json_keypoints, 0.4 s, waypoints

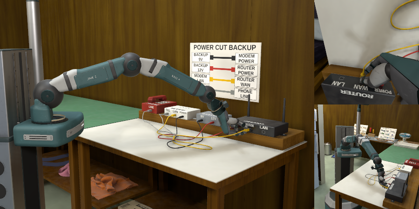R 845 256 69, 94 24 -24, -26 4 -97, 0, tips 16 38 124, 17 58 125, 7 45 63. Base. Camera 630 -1314 453, -11 98 -17, 99 11 -1
{"arm": {"points": [732.3, 227.3, 98.5, 847.8, 255.3, 79.1, 842.6, 256.1, 59.8], "thumb": [15.7, 38.1, 124.0], "index": [17.1, 57.7, 125.5], "middle": [6.9, 45.4, 62.9]}, "base": [0.0, 0.0, 0.000]}

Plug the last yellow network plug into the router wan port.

{"arm": {"points": [739.7, 234.4, 98.4, 855.1, 263.0, 79.1, 849.9, 263.8, 59.8], "thumb": [17.9, 64.6, 112.2], "index": [21.0, 29.7, 112.5], "middle": [6.9, 45.4, 62.8]}, "base": [0.1, 0.0, 0.001]}
